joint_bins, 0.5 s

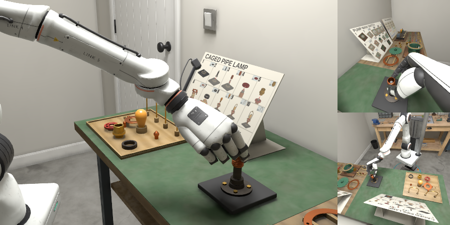R joints -5 1 118 -67 31 119, 694 -5 123, 53 27 -80, 45 -89 0, 13, tips 22 42 176, 22 88 178, 9 64 89, -14 61 80, -31 60 72. Torso joints 364. Camera 477 -853 554, 5 94 -35, 100 -6 -1

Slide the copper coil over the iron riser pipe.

128 131 131 118 124 141 0 128 128 128 128 128 128 128 128 128 128 128 128 128 128 128 128
